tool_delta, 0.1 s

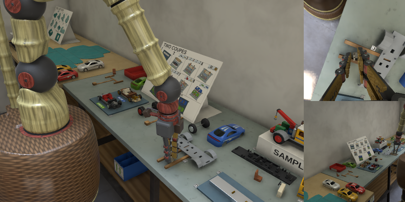R 68 614 776, 7 99 13, 45 -14 88, 16. Base. Camera 647, 0 46 89, 100 -1 0

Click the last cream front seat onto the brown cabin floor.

R500500500500500500484 B500500500
